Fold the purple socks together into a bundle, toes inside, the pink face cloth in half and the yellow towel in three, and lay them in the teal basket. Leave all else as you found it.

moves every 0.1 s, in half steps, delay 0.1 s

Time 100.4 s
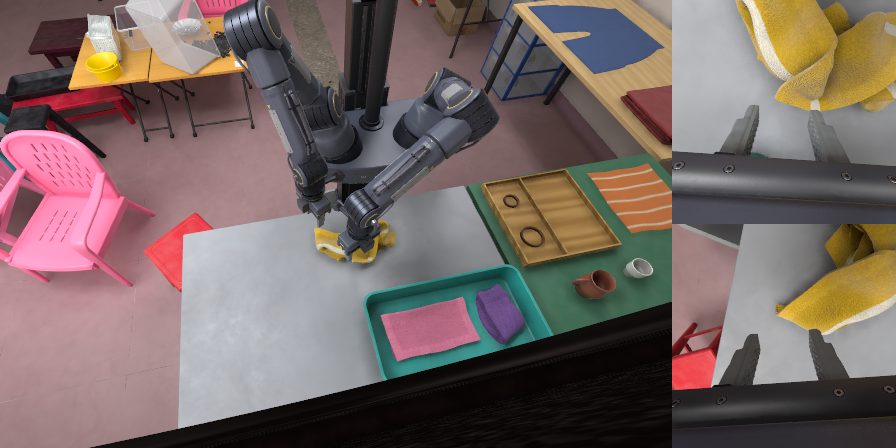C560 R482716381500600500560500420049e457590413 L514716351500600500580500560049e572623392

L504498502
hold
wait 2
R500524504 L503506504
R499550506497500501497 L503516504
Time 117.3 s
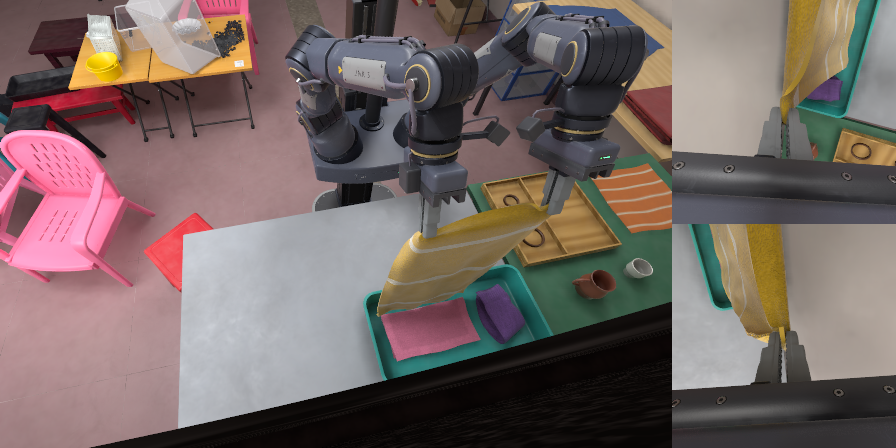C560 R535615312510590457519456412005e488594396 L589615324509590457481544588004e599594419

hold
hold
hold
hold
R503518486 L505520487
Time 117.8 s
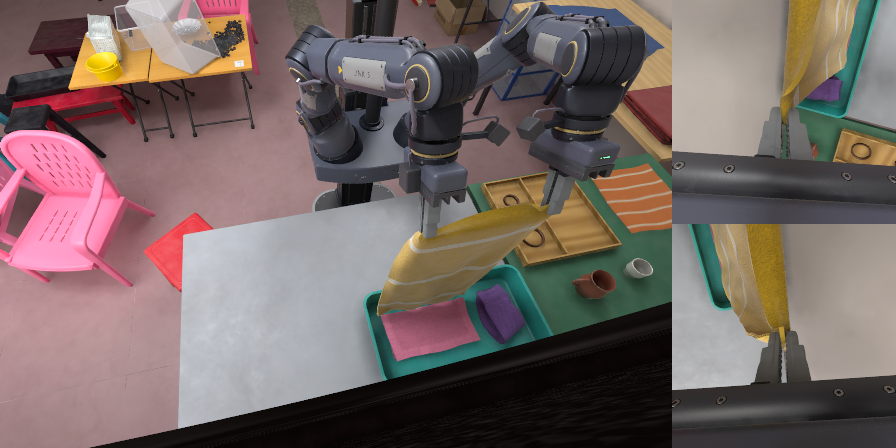C560 R535615312510590457519456412005e488594396 L589615324509590457481544588004e599594419

R506538467497500501500 L508544468498500499500
R511556445496500500500 L512564446496500498500
R513560432492500498500 L516568434494498499500
R516558421487500495500 L518562422488500498500
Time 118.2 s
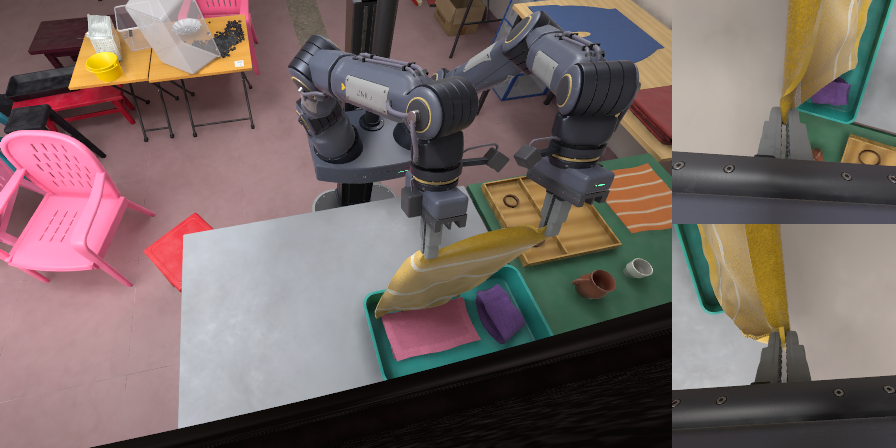C560 R537625302511589455519454413005e490598391 L591627314509589455481546587004e600598414

R517554414480500494500 L521556416482500500500
R516556416480500494500 L520556418480500499500
R515562424485500494500 L519562424485500499500
R515572427488500494500 L517572428487500500500
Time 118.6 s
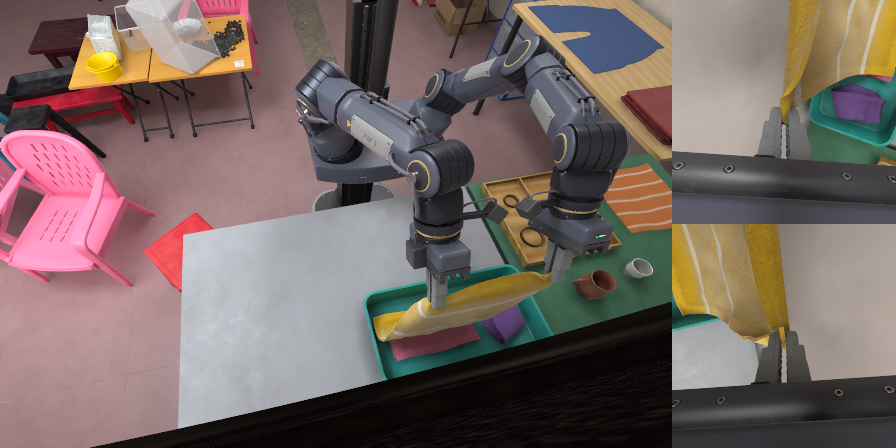C560 R541638285514583446517444419005e493606383 L595639297510583446481555581004e600606405

R514576433489500494500 L517576432487500500500
R511580445490500497500 L514580447487500500500e513544466
R506584463492502498500 L510586463e516538477
R496586507507502504500 L501588507507500499500e514520489
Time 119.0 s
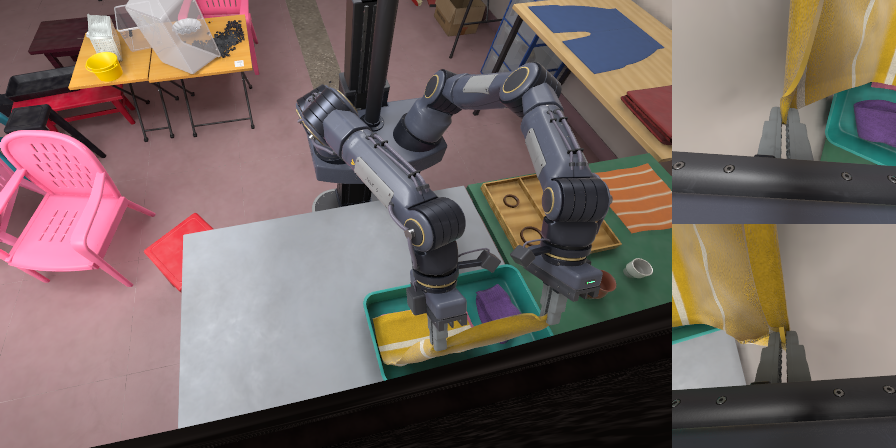C560 R544654273516579441516439422005e495614376 L598656285509579440481561577004e602615399

R487588552525500508500 L489588551524500501500
R480574586531500509500e473490504 L482574587533500501500
R477562601528500510500 L479562602532498503500
R475556604527500509500 L479556606529498501500
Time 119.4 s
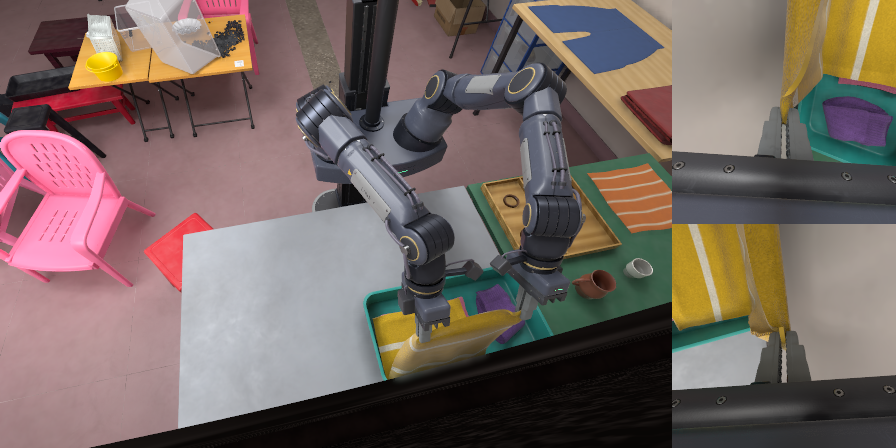C560 R541670287511589456519455413005e490611378 L594672299508589456480545587004e605612402

R474556606525500508500 L479556606526500502500
R475554604520500506500 L477554605519500503500
R476550607512500504500 L478550608512500502500
R476544607508500502500 L478544608509500500500
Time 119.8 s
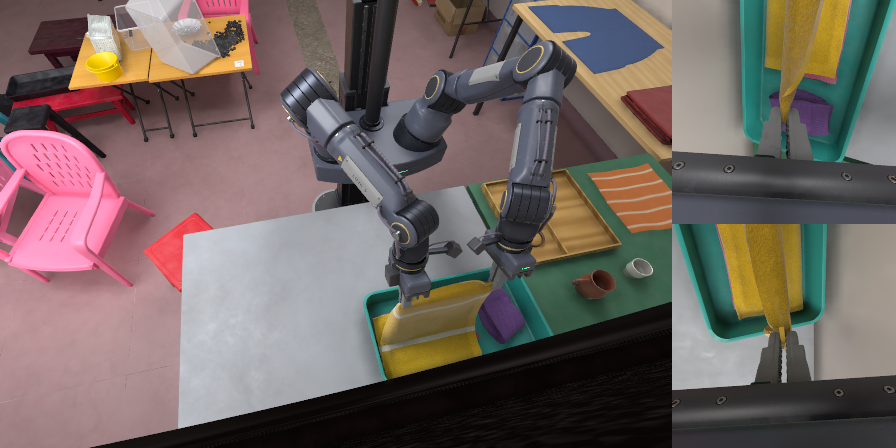C560 R536682308507595468521467408005e483604384 L590683320507595468479533592004e608604410

R476544607508500502500 L477546605508500502500
R477552596510502503500 L480552595508500502500
R483562581510500503500 L484562579510500503500
R495566527510500503500 L495564527511500501500
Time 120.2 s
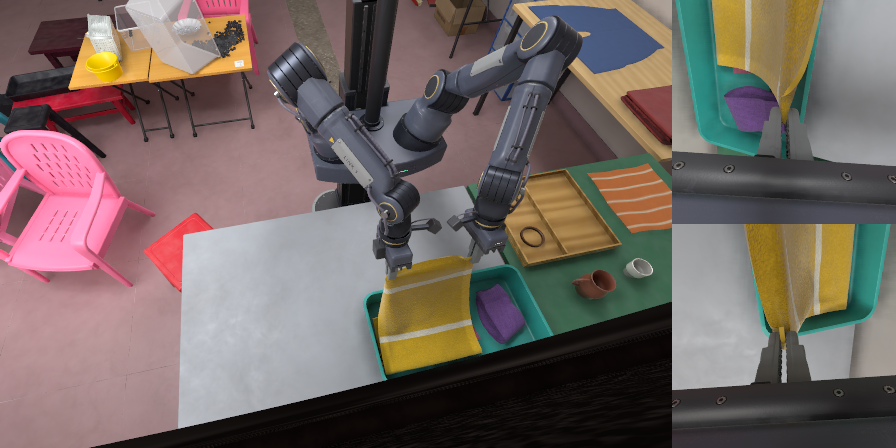C560 R532693327506596473521473406005e479599391 L586694339506596473479528594004e610599417

R504566471510500503500 L507566474511500501500
R514562430510500503500 L514562433511500501500
R517554419508500502500 L518552422508500502500
R519548420506500501500 L519546420506500501500
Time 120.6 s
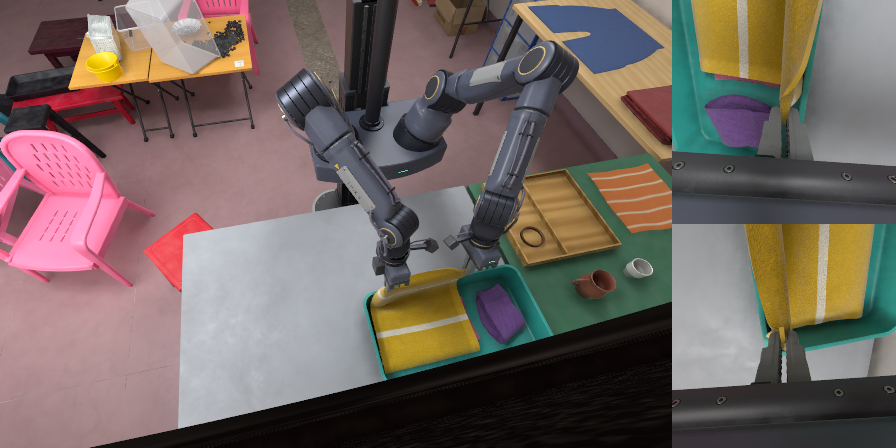C560 R534704319505598479521479405005e483606382 L587706331505598480479521595004e609607408

R516546421506500501500 L517544423506500501500
R514544429502500501500 L514542433502500501500
R512540441 L513538444
R511538449494500499500 L512536450496500500500
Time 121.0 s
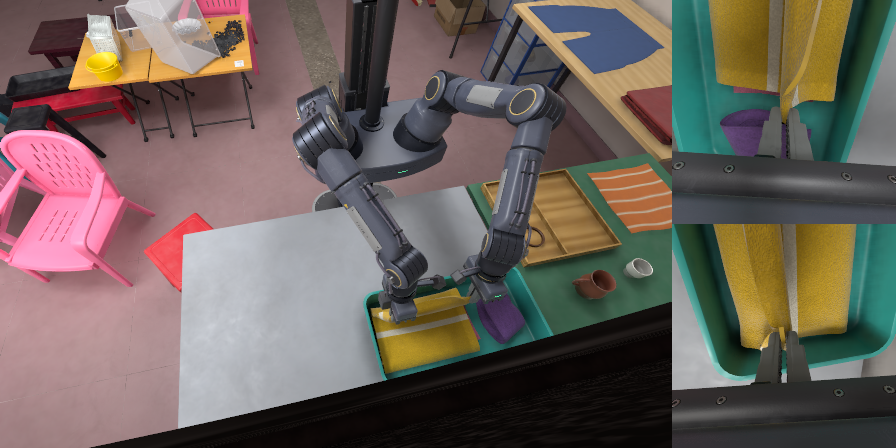C560 R537715302504598483522482404005e491625369 L591716314504598482479518596004e607625394

R510538451492500498500 L511536452496500500500
R510538451492500498500 L511536452494500499500
R511540449 L511538452
R510536455495500497500 L511534456496500498500
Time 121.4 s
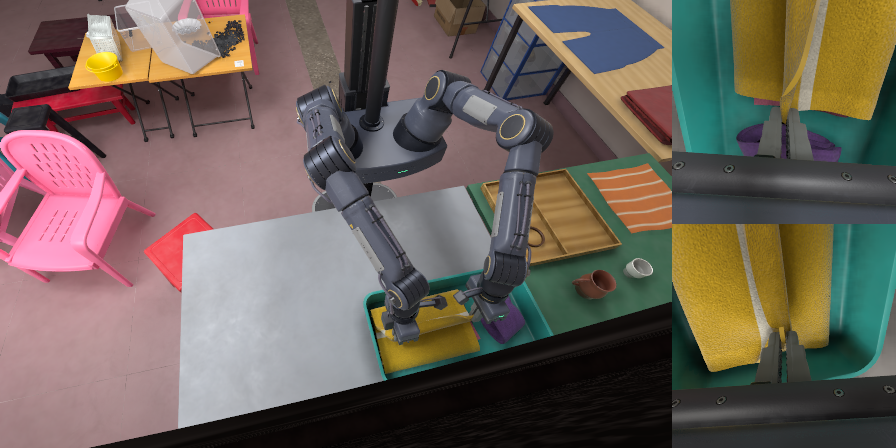C560 R540723291505598479521478405005e496637365 L593724304504598480479520596004e605637388

R508532463 L509530464496500500500
R504518479496502500500 L506518480
R501506494 L503504495
hold
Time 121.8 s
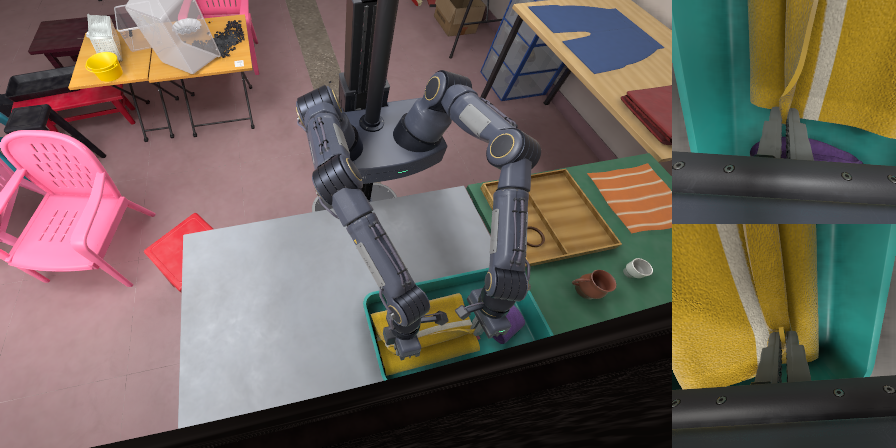C560 R541728286506597477521476405005e499644363 L595728299504598478479522595004e603644385

hold
R500498496500500500507 L502498496501500498508
R502496492500500500521 L502494492501500498521
R501492489 L501492489
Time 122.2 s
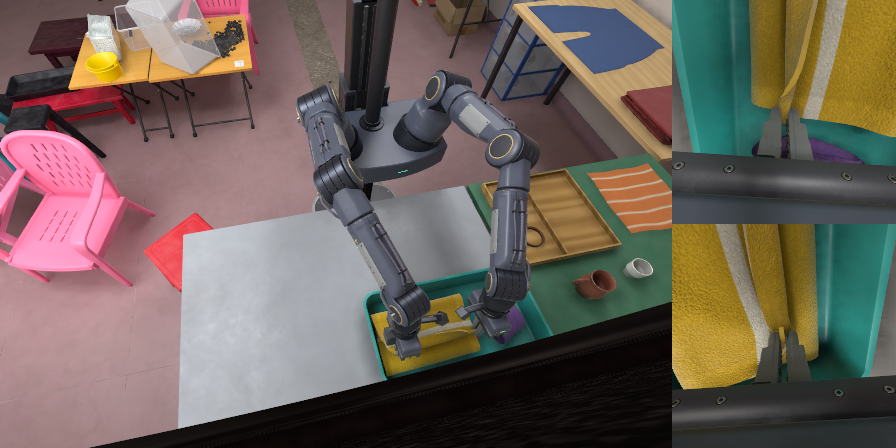C560 R541728285506597477521476405009e500645363 L595728298504598479479522595010e602645385

R502488492498500499519 L502490492498500499518
R504480493 L500482491
R504468493500500500500 L502468492
R503446490 L502444492
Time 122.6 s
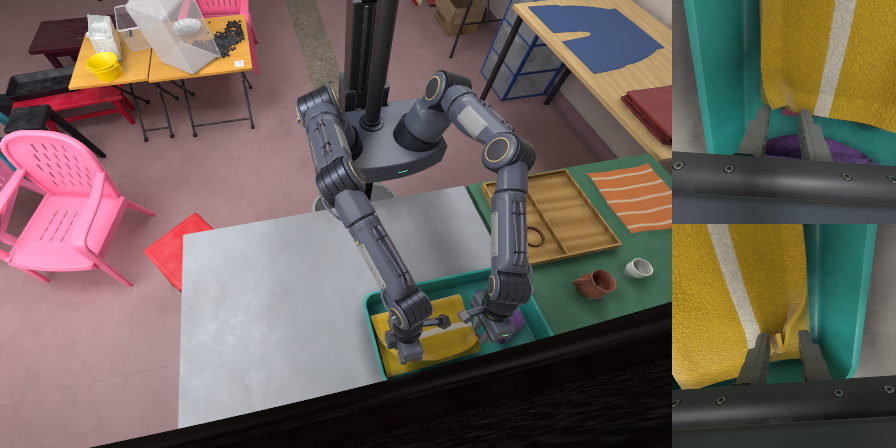C560 R541724283506597476520476405028e501646363 L595724296505597478479522595028e601646384

R502426492 L502424492
R499412502 L500412500
R497406514500500500506 L495406513500500500506
R493408539 L490408540
